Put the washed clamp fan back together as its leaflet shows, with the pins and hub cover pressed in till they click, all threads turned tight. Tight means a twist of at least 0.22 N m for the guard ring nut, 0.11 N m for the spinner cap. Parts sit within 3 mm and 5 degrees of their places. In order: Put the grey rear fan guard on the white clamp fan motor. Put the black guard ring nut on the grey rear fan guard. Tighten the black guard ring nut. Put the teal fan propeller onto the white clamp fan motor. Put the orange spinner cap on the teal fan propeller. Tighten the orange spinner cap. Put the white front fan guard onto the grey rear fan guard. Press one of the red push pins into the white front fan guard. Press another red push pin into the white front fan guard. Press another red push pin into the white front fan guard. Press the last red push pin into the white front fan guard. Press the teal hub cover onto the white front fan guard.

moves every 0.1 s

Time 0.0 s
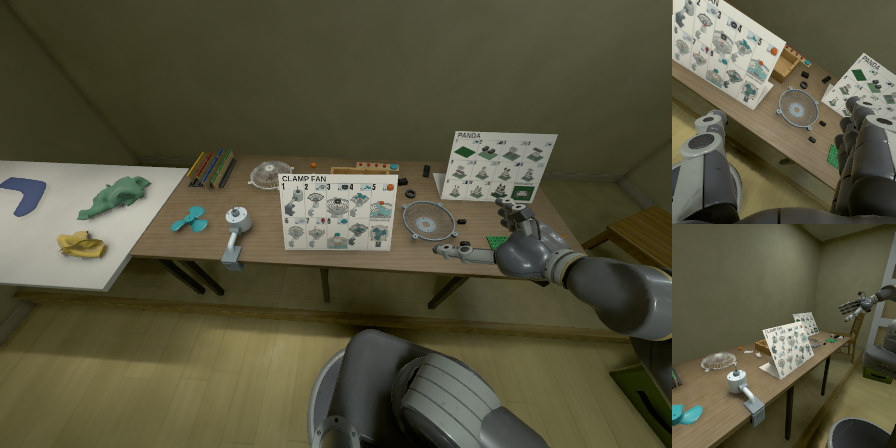C552 R582610327480558579587473541152t500408676i530590678m500590678r470590678e624614189

hold
B500500502
B499500509
B498500518
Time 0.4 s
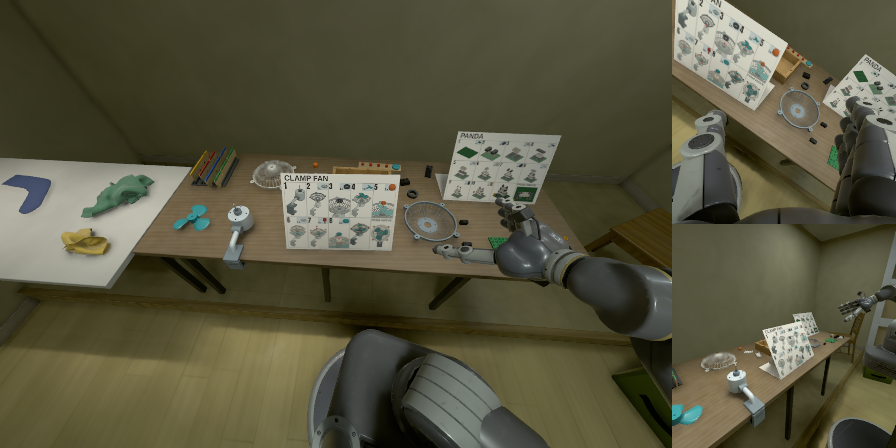C553 R582610327480558579587473541152t500408676i530590678m500590678r470590678e624614189

B497500526
B496500534
R499500500 B495500543
B494500550
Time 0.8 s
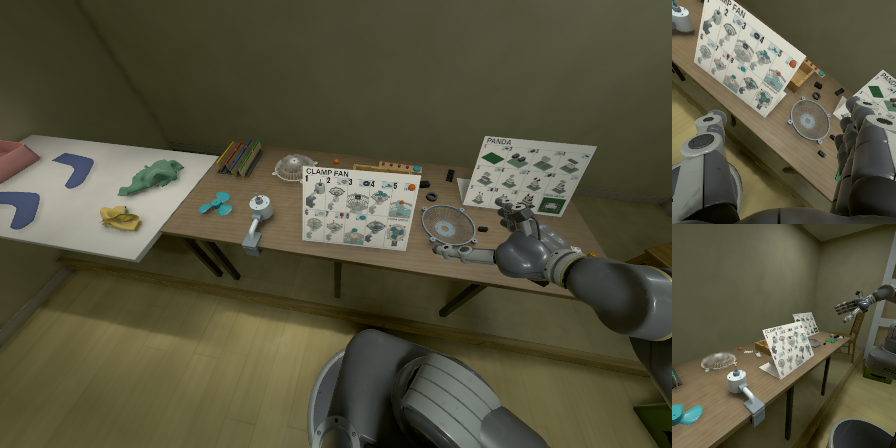C552 R582610327480558579587473541152t500408676i530590678m500590678r470590678e623614187

B494500556
B493500562
R500500501 B493499567
B492499572
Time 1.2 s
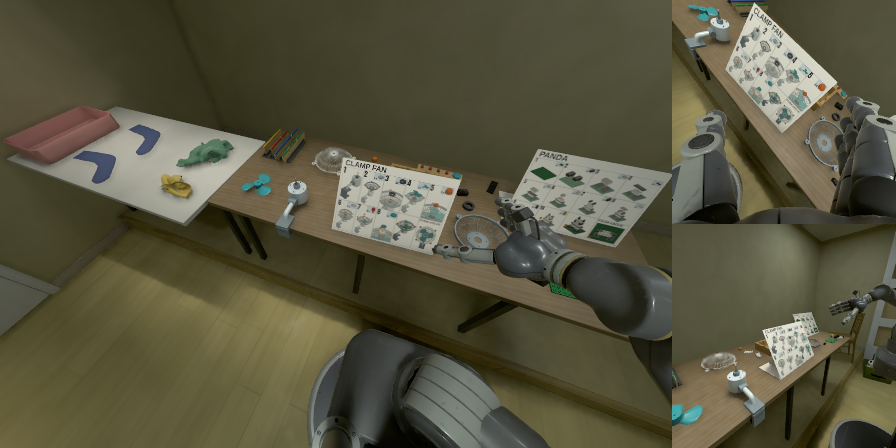C552 R582610328480557579587473541152t500408676i530590678m500590678r470590678e623614187

B491499575
B491499577
B491499579
B491499580
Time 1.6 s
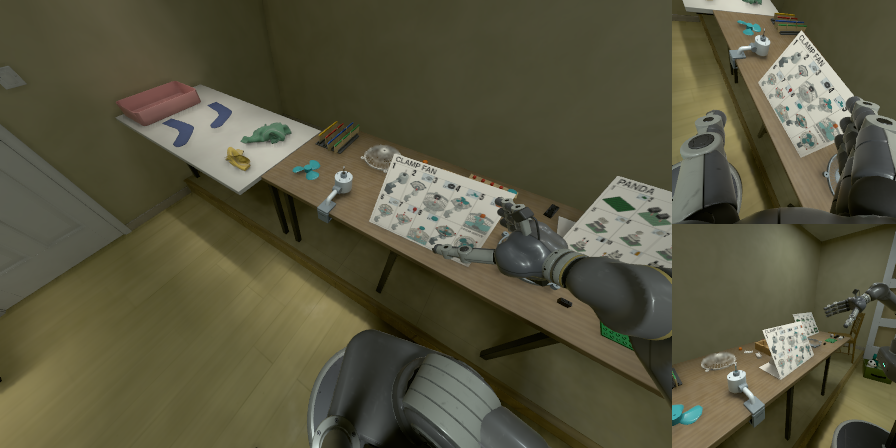C553 R582610328481558579587473541152t500408676i530590678m500590678r470590678e624614189

B491499580
B491499579
B492499576
B492499573
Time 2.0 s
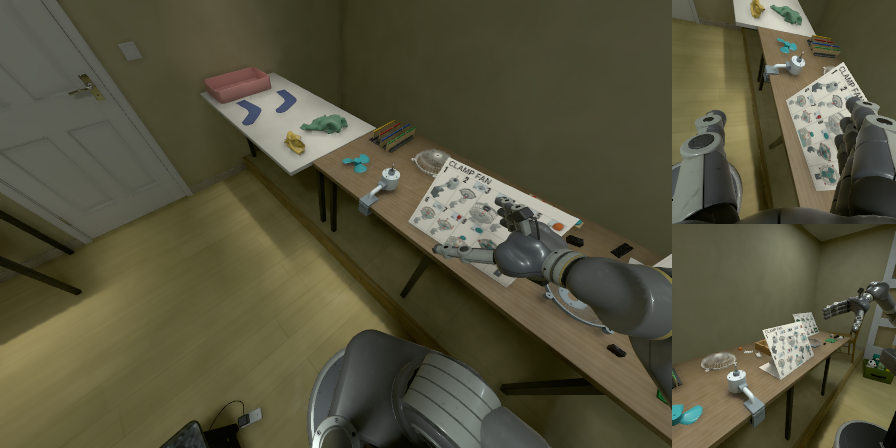C552 R582610328481558579587473541152t500408676i530590678m500590678r470590678e623614187

B492499569
B493499565
B494499559
B494499553
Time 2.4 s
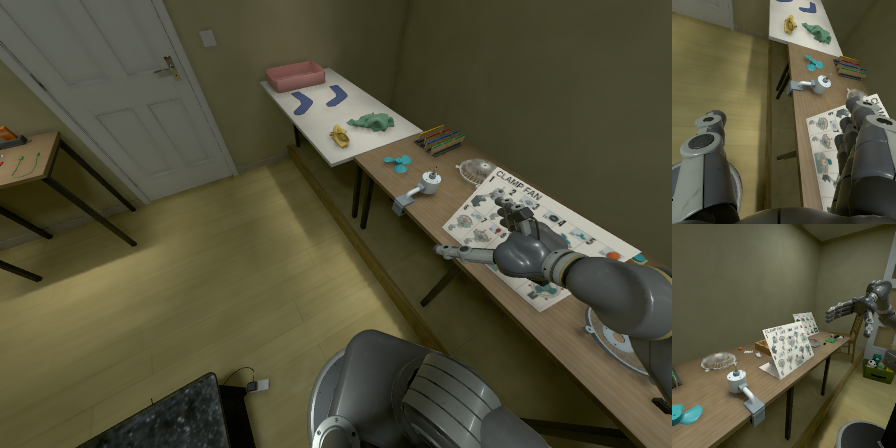C553 R582610328481558579587473541152t500408676i530590678m500590678r470590678e623614187

B495499546
B496499538
B497500531
B497500523
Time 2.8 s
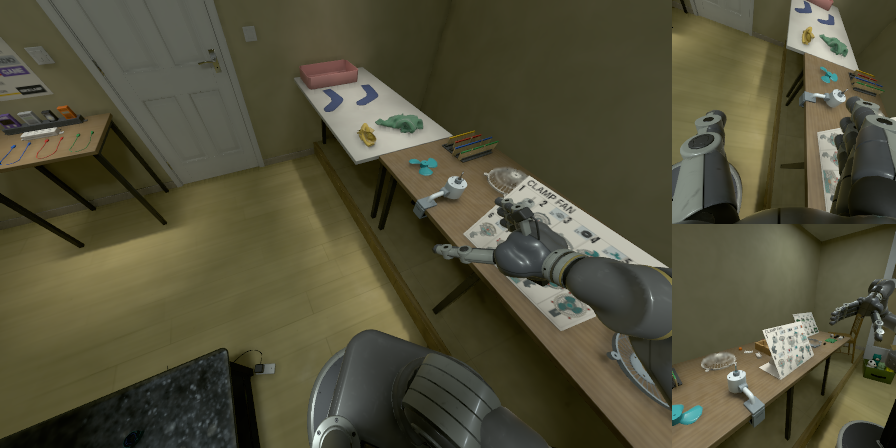C553 R582610328481558579587473541152t500408676i530590678m500590678r470590678e624614188

B498500514
R501500499 B500500506
B507500502
B517500503
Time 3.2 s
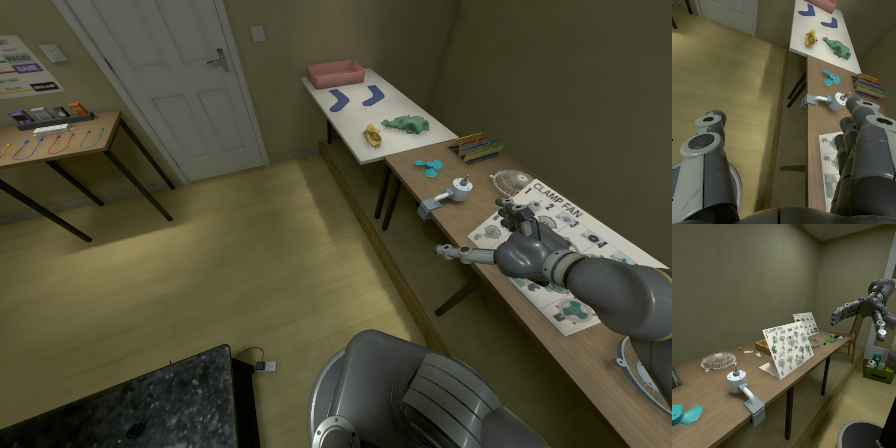C552 R582610328481557580587473541152t500408676i530590678m500590678r470590678e624614188

B529500506
B539500509
B548500511
B556501512
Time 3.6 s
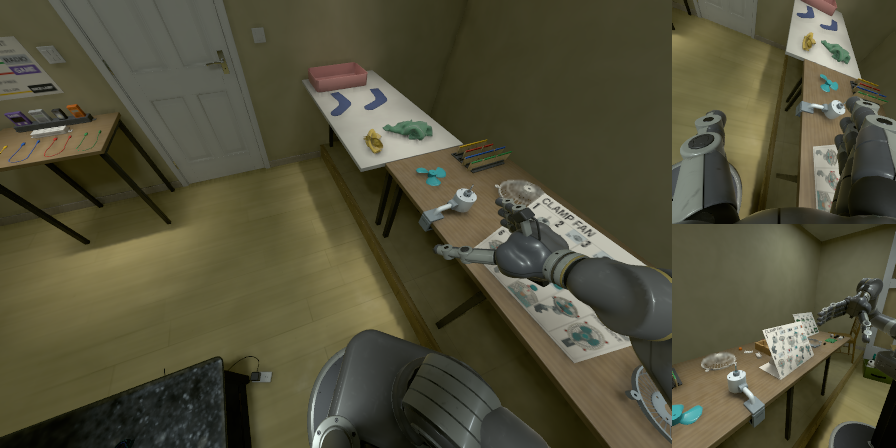C552 R582610327481557580587473541152t500408676i530590678m500590678r470590678e623614186

B561501513
B563501511
B563501511
B561501510
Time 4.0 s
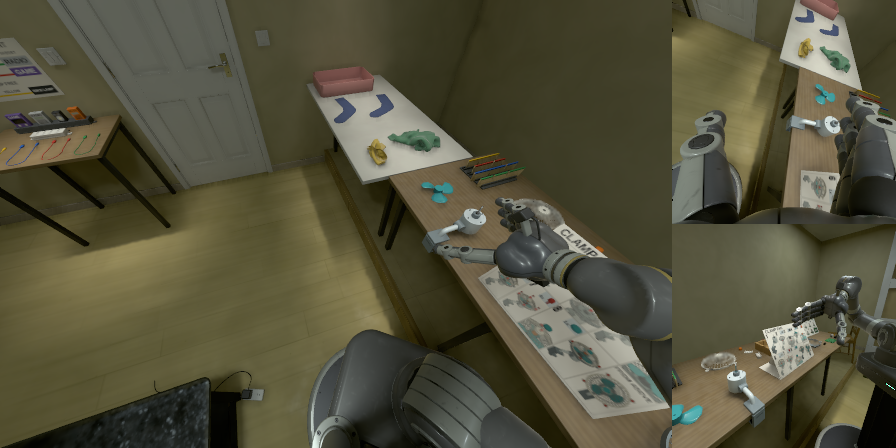C552 R582610327480557579587473541152t500408676i530590678m500590678r470590678e623614185

B557500509
B550500508
B541500508
B530500506
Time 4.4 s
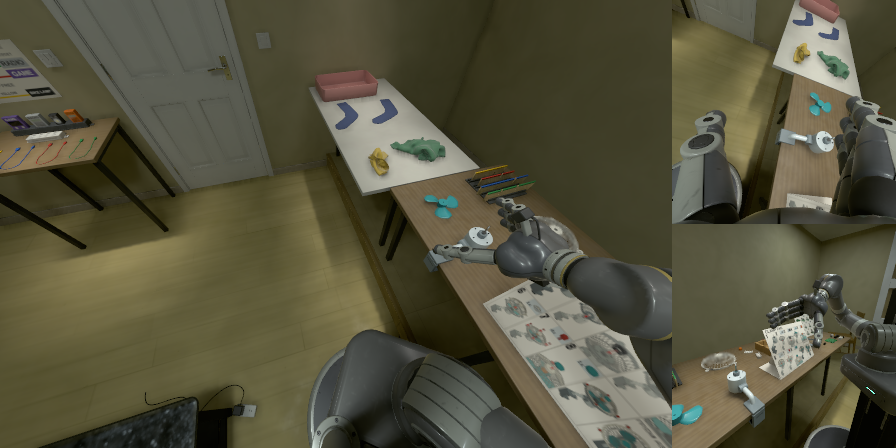C553 R582610327480558579587473541152t500408676i530590678m500590678r470590678e623614186

B519500504
B508500501
B502500494
B500500484
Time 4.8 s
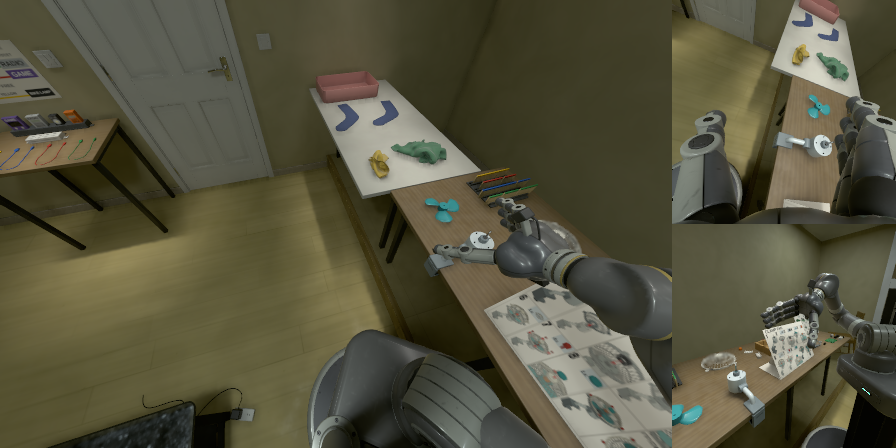C552 R582610327481558579587473541152t500408676i530590678m500590678r470590678e625614189

B500500474
B501500465
B501500456
R501500500 B501500449
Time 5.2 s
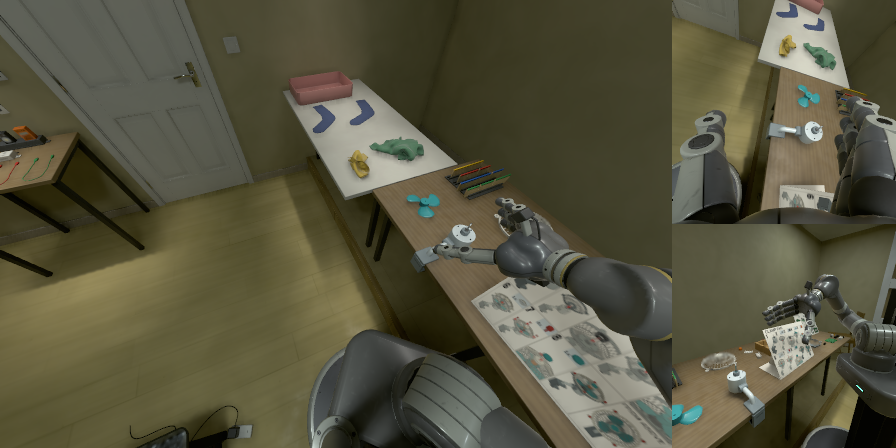C553 R582610327481558579587473541152t500408676i530590678m500590678r470590678e625614190

B502500442
B502500436
B502500431
B502500427
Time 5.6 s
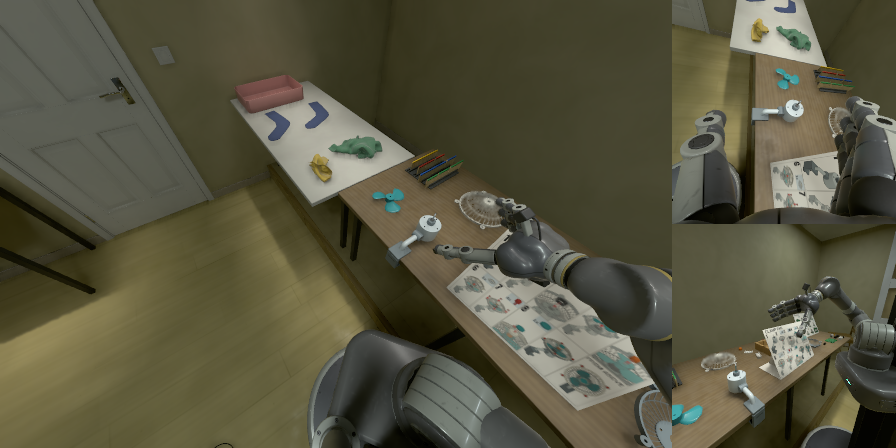C552 R583610327480557579587473541152t500408676i530590678m500590678r470590678e625614191

B503500423
B503500422
B503500421
B502500422
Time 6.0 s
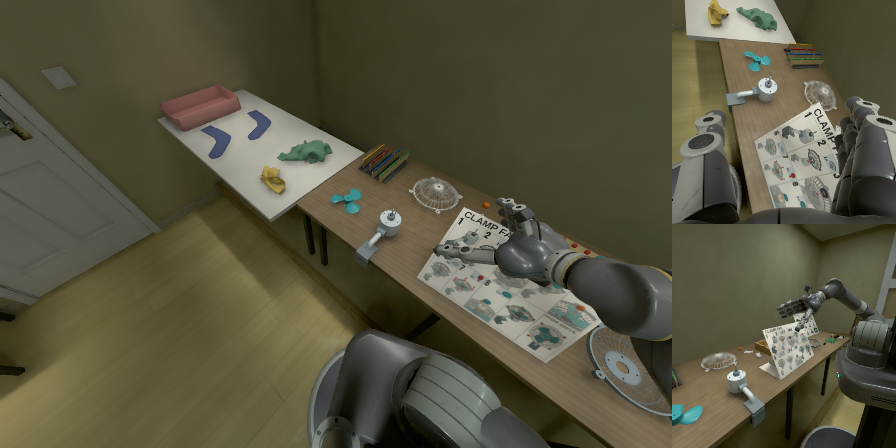C552 R583610327480557579587473541152t500408676i530590678m500590678r470590678e625614191

B502500424
B502500428
R500500500 B502500432
B502500437
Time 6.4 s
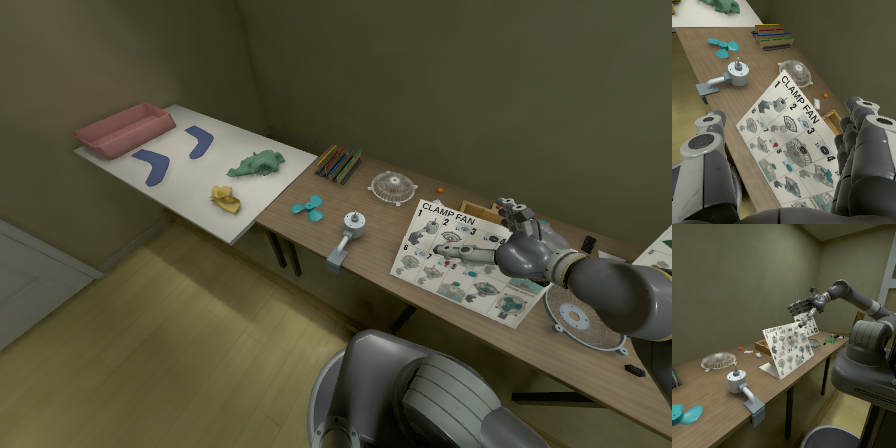C552 R583610327480557579587473541152t500408676i530590678m500590678r470590678e625614190

B502500444
B502500452
B501500460
B501500469
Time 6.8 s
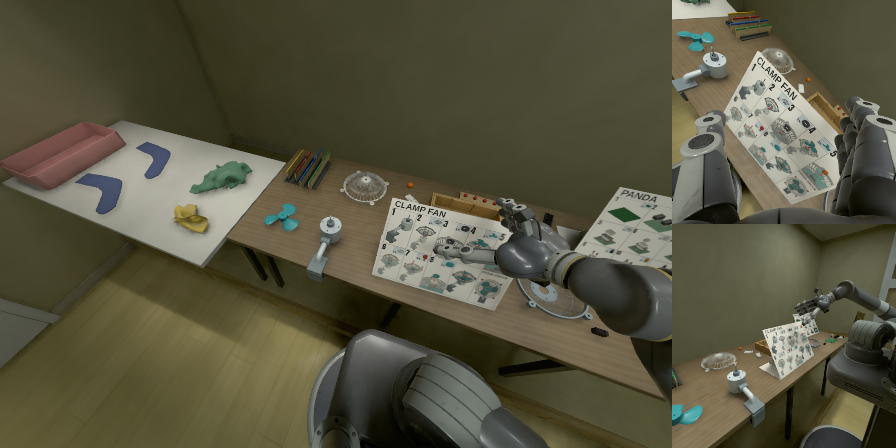C553 R583610327480557579587473541152t500408676i530590678m500590678r470590678e625614189

B501500479
R499500501 B500500489
hold
hold
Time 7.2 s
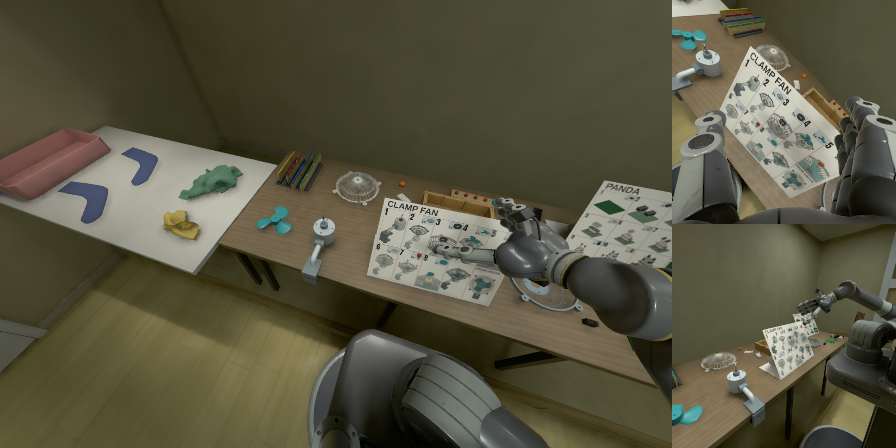C552 R582610327480557579587473541152t500408676i530590678m500590678r470590678e624614189

hold
hold
R500496500e500496500
R500488500e500488500
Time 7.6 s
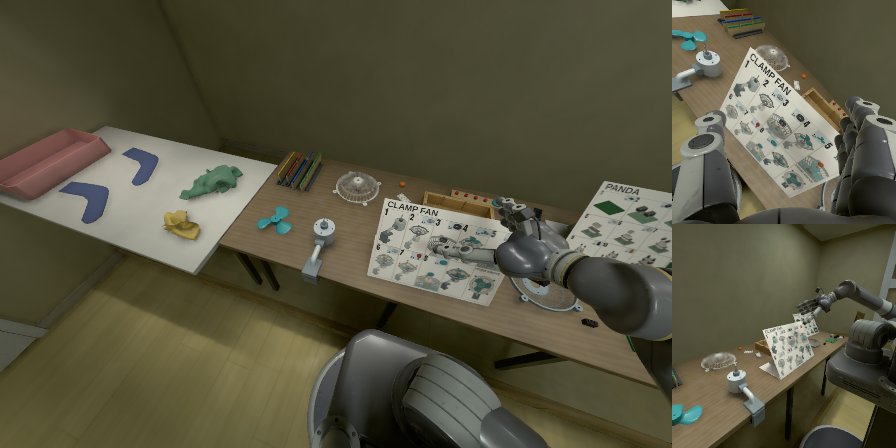C553 R582610327481557580587473541152t500408676i530590678m500590678r470590678e624615189

R500480500e500480501
R500476500e501477501
R499475500e501476501
R499477500e500477500
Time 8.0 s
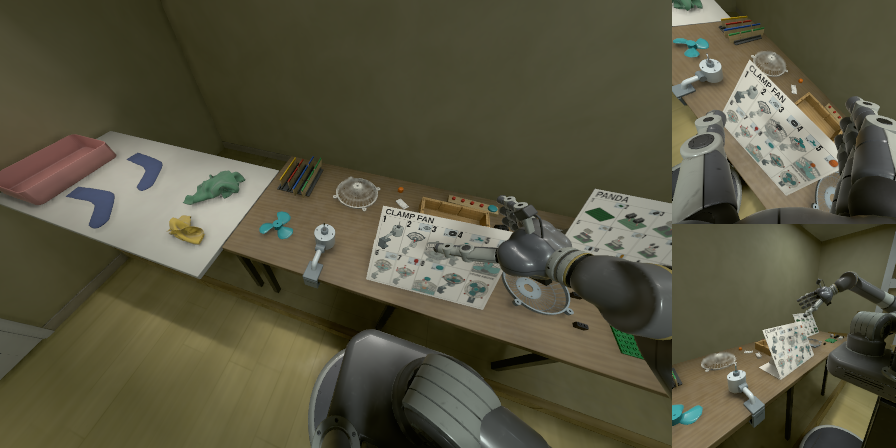C553 R582608327481557580587473541152t500408676i530590678m500590678r470590678e624613189

R500480500e500480500
R501484500e500484499
R500492500e500491499
hold
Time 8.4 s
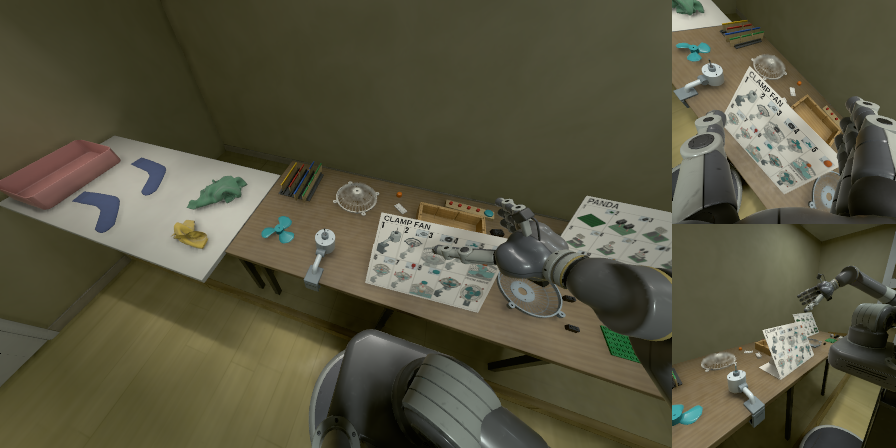C552 R582611327480558579587473541152t500408676i530590678m500590678r470590678e624615189

hold
R501499500
hold
Rt500501500i500499500m500499500r500499500
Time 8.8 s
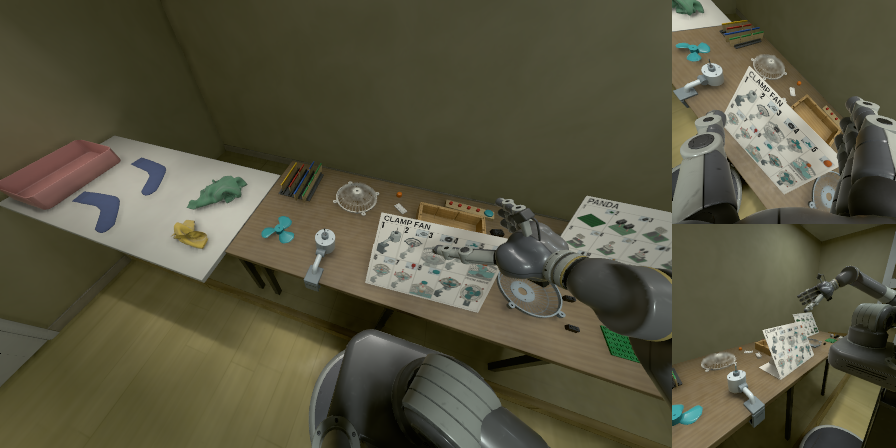C552 R583610327480558579587473541152t500408676i530590678m500590678r470590678e624615189

R506504499499500498500t500510500i500490500m500490500r500490500e500503499
R515512497498500494500t500512500i500488500m500488500r500488500e501511501
R524520494497501491500t500511499i500489499m500489499r500489499e501519500
R531527492495501488500t500508499i500490499m500490499r500490499
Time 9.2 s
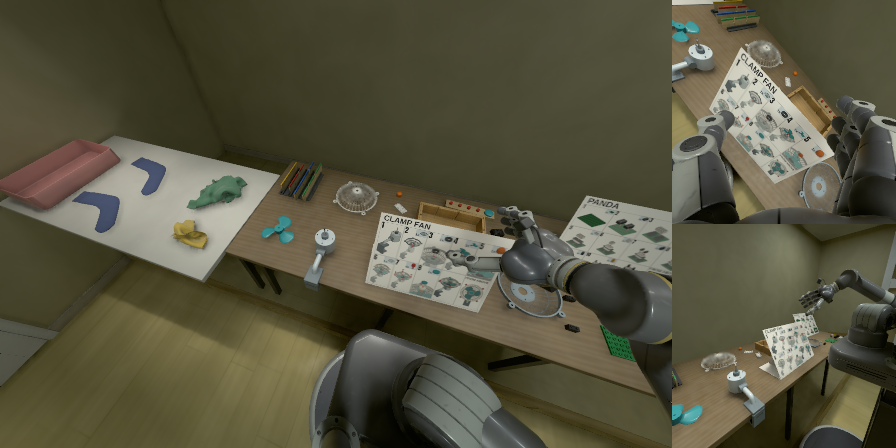C553 R589615326485561578585467542136t500419676i530578678m500578678r470578678e624620189

R535531491494500486500t500507500i500489500m500489500r500489500e500527501
R537533491493500486500t500506500i500488500m500488500r500488500e503534507
R538534492492499487500t500507500i500488500m500488500r500488500e501530505
R538533491491498487500t500507499i500488500m500488500r500488500e500525505
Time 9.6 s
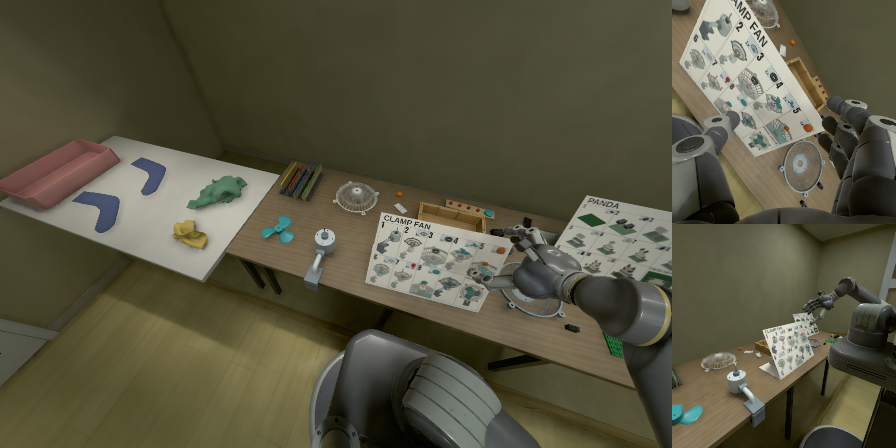C553 R607632321498570571575454548111t500428676i530562678m500562678r470562678e624634189

R538533490491498487500t500508499i500495500m500495500r500495500e498523504
R539533491491497488500t500509499i500496500m500496500r500496500e498521506
R539534491490496489500t500510500i500498500m500498500r500498500e499520507
R539534491490496490500t500502501i500497500m500497500r500497500e498517505
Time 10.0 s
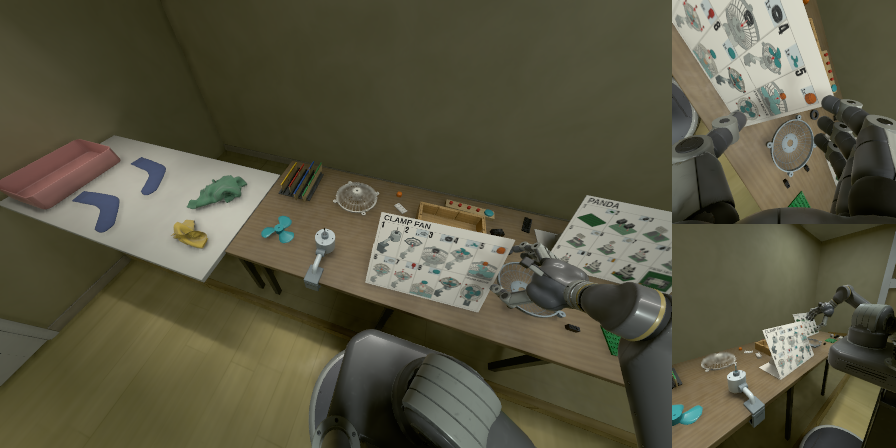C553 R625647317506578562563449558097t500437676i530557678m500557678r470557678e622646192

R539533491490495491500t500499500i500499500m500499500r500499500e498514505
R540533491489494491500t500502500i500499500m500499500e500510505
R540534491489493492500t500513500i500494500m500494500r500494500e501506505
R539534491490492493500t500505500i500499500m500499500r500499500e501502504
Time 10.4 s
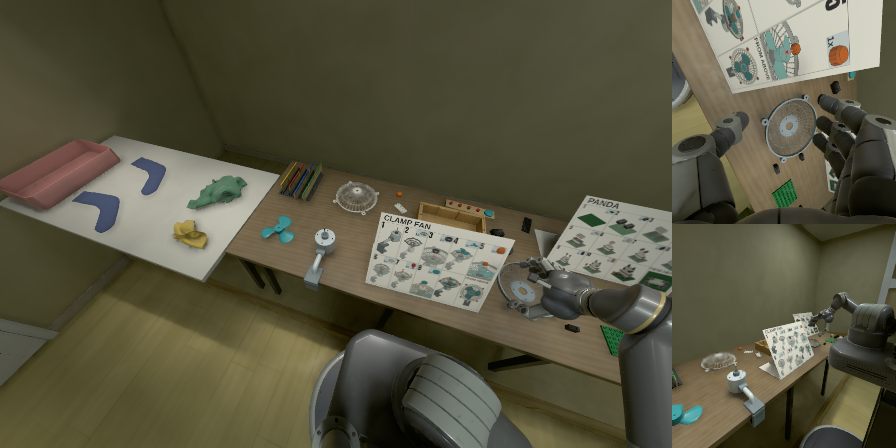C553 R642662313509585551550452572088t500442676i530554678m500554678r470554678e621652194

R539533491490491494500i500501500m500501500r500501500e502497501
R540533490490490494500e504490500
R540533491491490495500e505487499
R540533491491490496500e507488503
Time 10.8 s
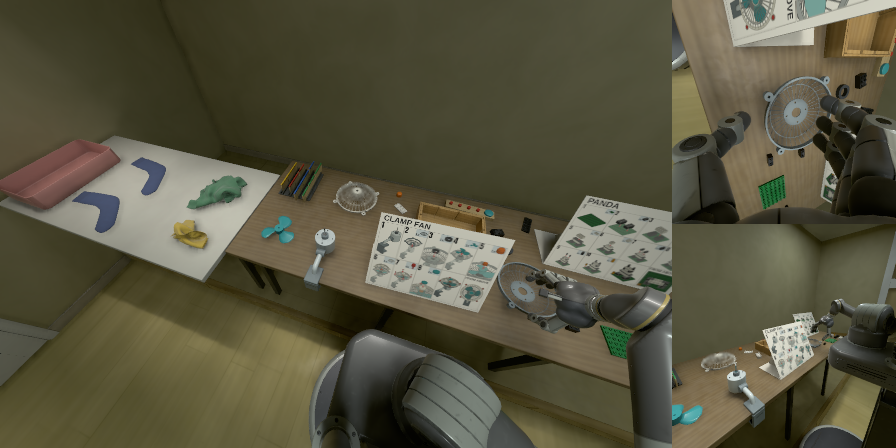C552 R660677309508591540534459585090t500442676i530556678m500556678r470556678e622650194

R539532491491490496500e508489505
R536531492492490497500e509490508
R529524493494491497500
R521517495496493498500
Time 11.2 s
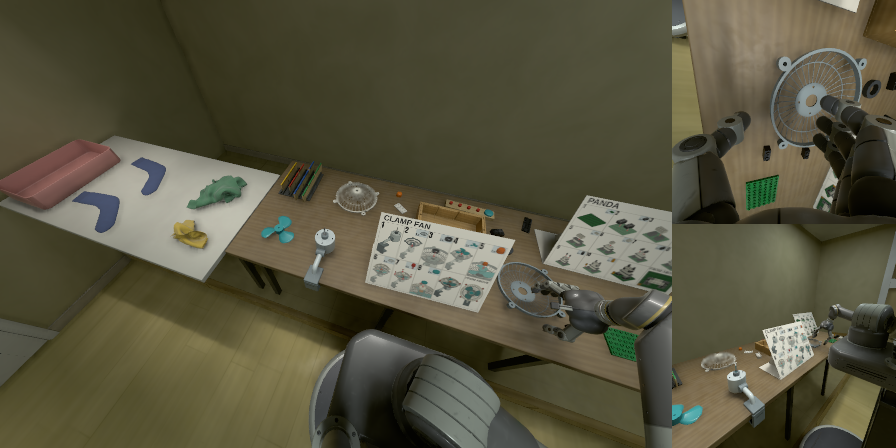C553 R674690306506595532519468593091t500442676i530556678m500556678r470556678e626645197

R512510497
R504504499499499499500
hold
hold
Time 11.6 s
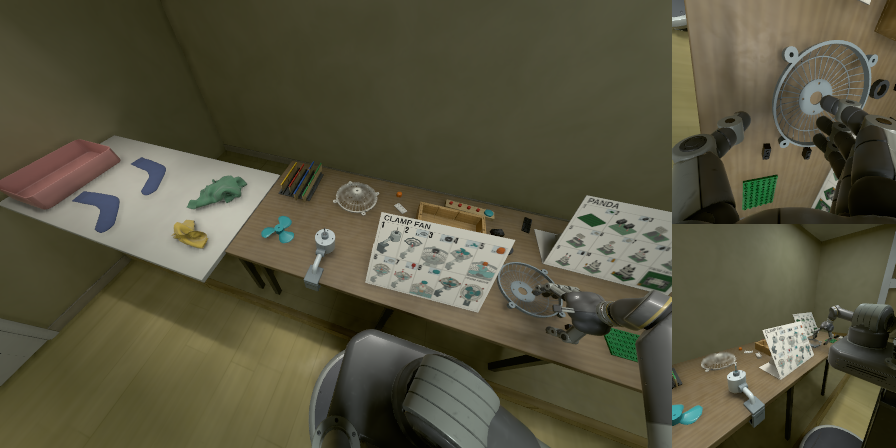C553 R676692305506595530517469594091t500442676i530556678m500556678r470556678e627644198

R500501500t500501500i500498500m500498500r500498500
R500502500t500509500i500490500m500490500r500490500
R499503500t500511500i500488500m500488500r500488500
R499503500t500511500i500488500m500488500r500488500
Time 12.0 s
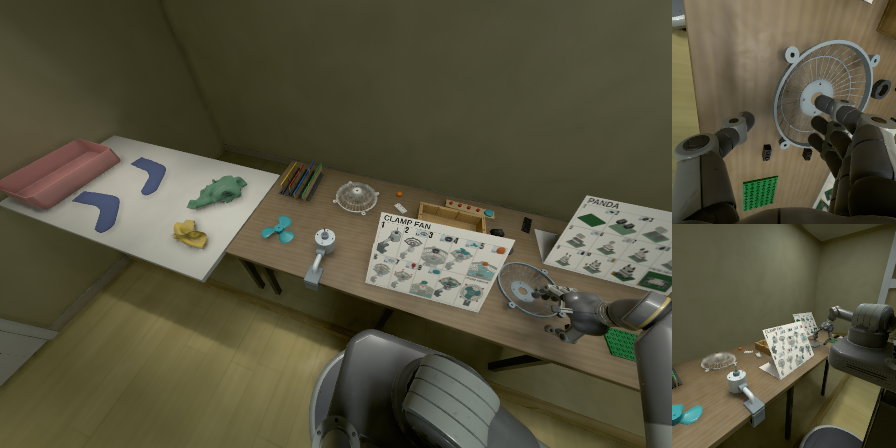C553 R676693305506595530517469593074t500449676i530547678m500547678r470547678e627645198

R500503500t500511500i500488500m500488500r500488500
R500503500t500512500i500488500m500488500r500488500
R499503500t500512500i500488500m500488500r500488500
R499503500t500512500i500488500m500488500r500488500
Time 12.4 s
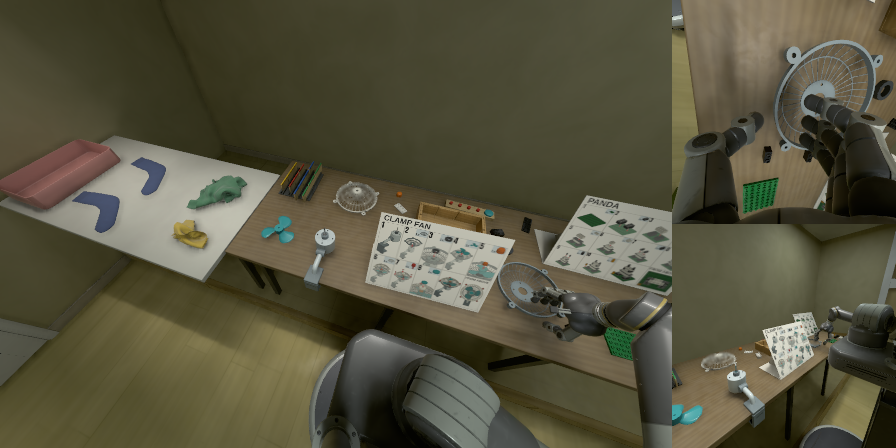C552 R676694305506595530517469593051t500460676i530534678m500534678r470535678e627645198

R500503500t500513500i500488500m500488500r500488500
R500503500t500512500i500495500m500495500r500495500
R499503500t500506500i500495500m500495500r500495500
R499503500t500501500i500499500m500499500r500499500
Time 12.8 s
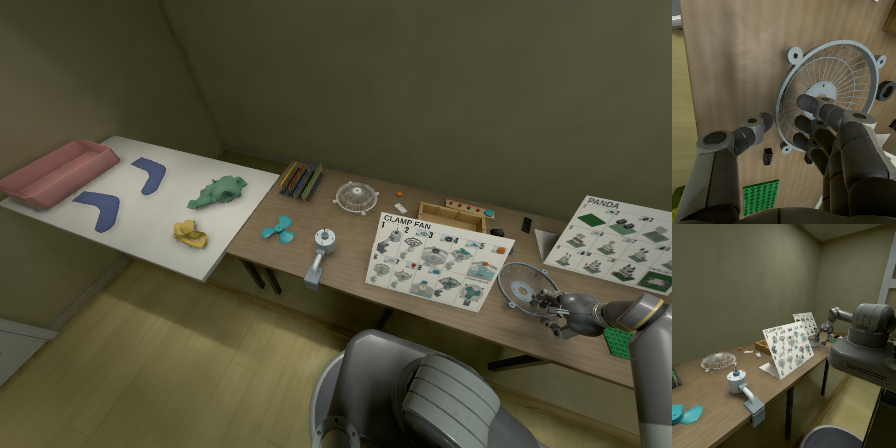C552 R676695305506595530517469593029t500473676i530525678m500525678r470525678e626646198

R500503500t500505498i500496499m500496499r500496499
R500503500t500501500i500499500m500499500r500499500e499506502
R499503500t500506498i500498499m500498499r500498499e498506500
R499503500t500509498i500496499m500496499r500496499
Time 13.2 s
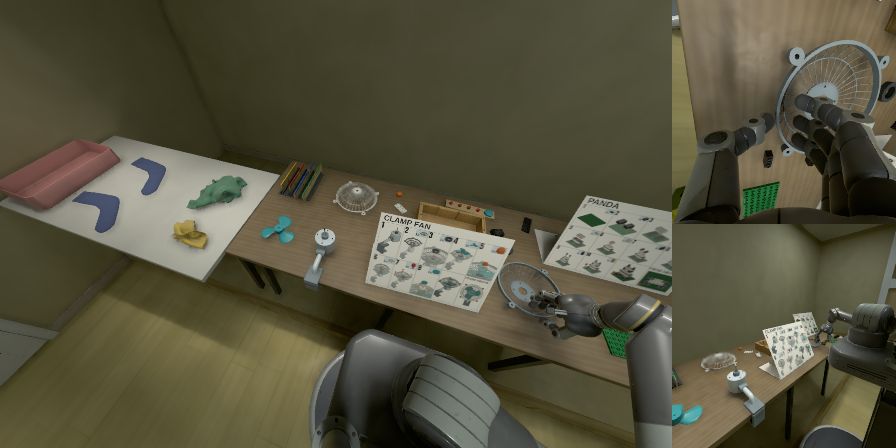C553 R676697305506595531517469593022t500476675i530522678m500522678r470522678e626648198

R500503499t500500501i500500501m500500501r500500501
R500503500t500497501i500501501m500501501r500501501
R500503500
R500503500
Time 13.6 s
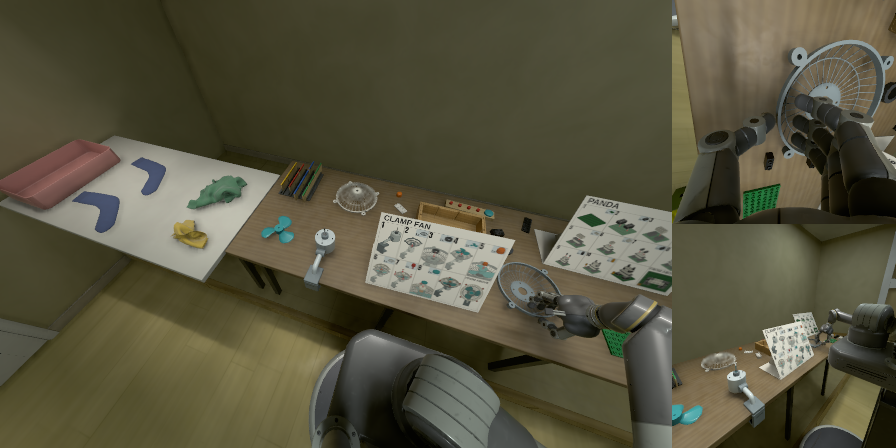C553 R676698305506595530517469593023t500476676i530522678m500522678r470522678e626648198

R500503500
R500503500
R500503500
R500503500
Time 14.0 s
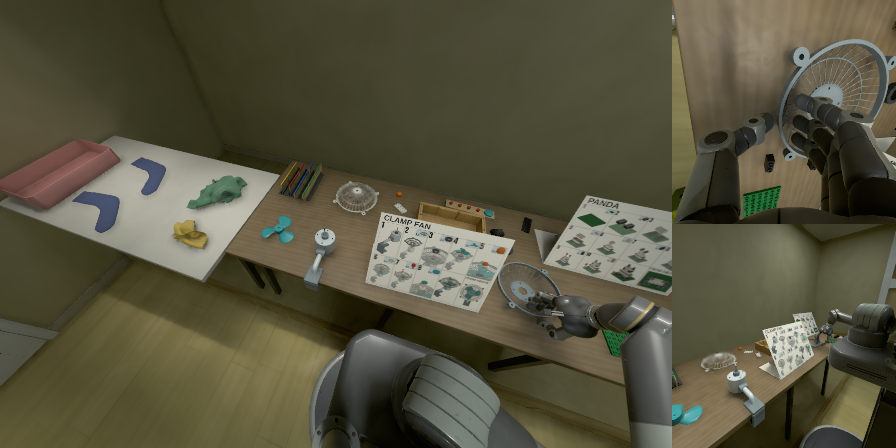C552 R676700305506595530517469593024t500475676i530522678m500522678r470522678e625649198

R500503500
R500503500
R499503500
R499504500
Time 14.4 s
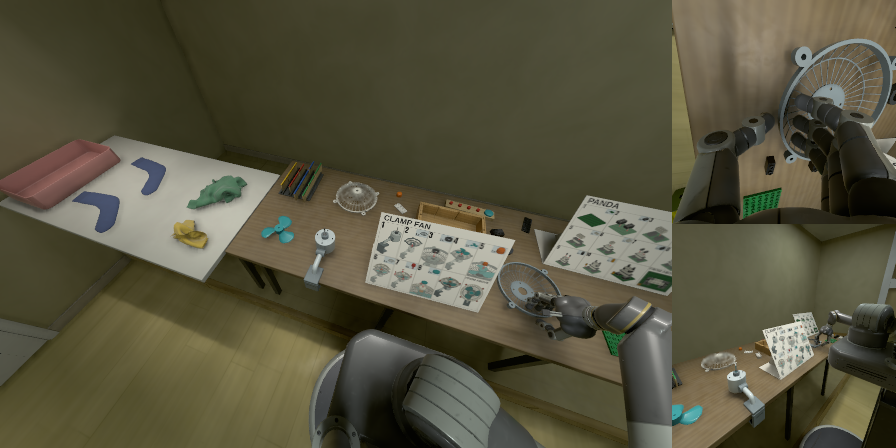C552 R676701305506595530517469593024t500475676i530522678m500522678r470522678e625650198

R500504500
R500503500t500504500i500495500m500495500r500495500
R500502500t500505500
R500502500i500494500m500494500r500494500
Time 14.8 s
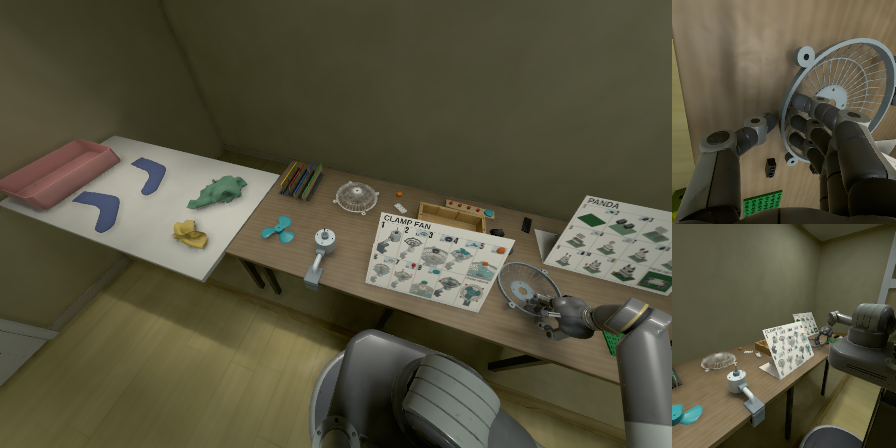C552 R676703305506595530517469593018t500477676i530519678m500519678r470519678e625650198

Rt500505500i500494500m500494500r500494500
Rt500505500i500494500m500494500r500494500
Ri500494500m500494500r500494500
Rt500505500i500494500m500494500r500494500
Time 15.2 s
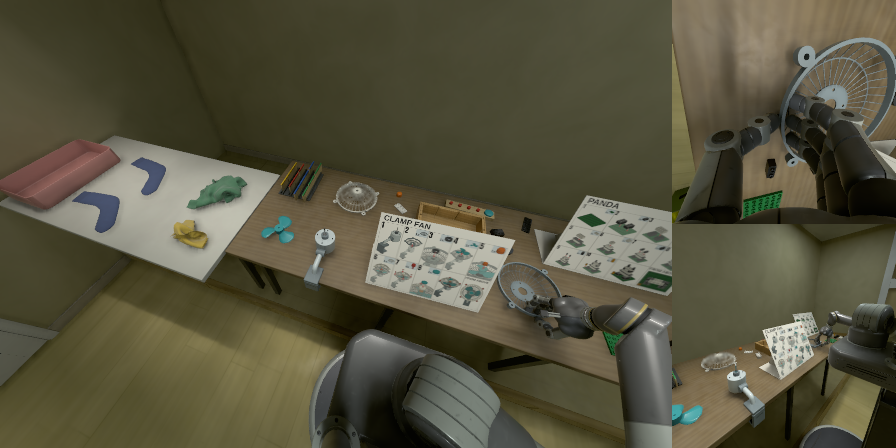C552 R676703305506595530517469593006t500482676i530513679m500512678r470513679e625650198

Rt500499500i500499500m500494500r500499500
Rt500510495i500494497m500495497r500494497
Rt500521490i500489495m500491495r500489495
Rt500529484i500484492m500488493r500484492
Rm500490495
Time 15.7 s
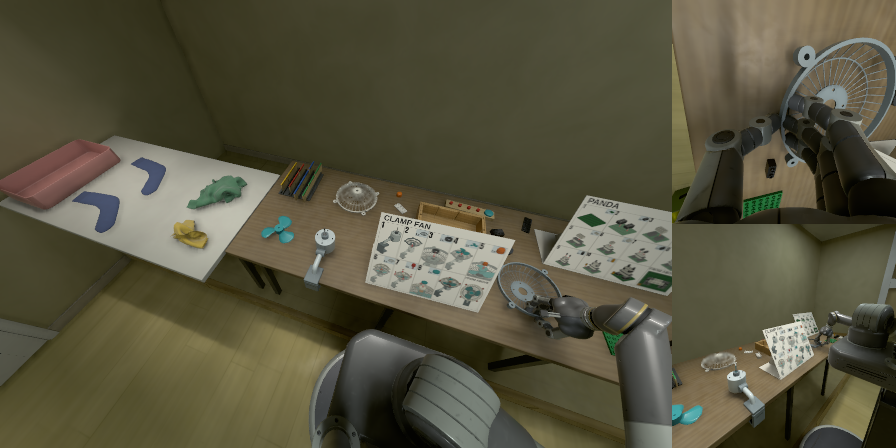C553 R676703305506595530517469593000t500484675i530511678m500506676r470511678e625650198

Rt500527486i500483493m500489495r500484493e502490497
Re505475494
Re506468494
Ri500483492e505467495
